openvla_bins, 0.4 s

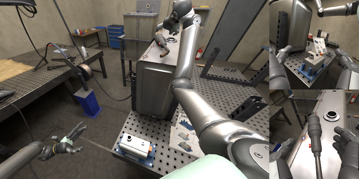R 207 -392 641, 3 -21 98, 100 2 -2, 98, tips 0 -58 145, 23 57 147, 0 57 147, -23 57 146. L -314 292 587, 92 -39 3, 25 53 -81, 110, tips 0 64 145, 23 -102 129, 0 -63 147, -23 -102 129. Base. Head -20 41. Camera 870, 0 -75 -66

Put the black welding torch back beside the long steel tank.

129 143 84 146 125 126 198 128 128 128 128 128 128 128 128 128 128 128 128 128 128 128 128 128 128 222 128 128 128 128 128 128 128 128 128 128 128 128 128 128 128 128 128
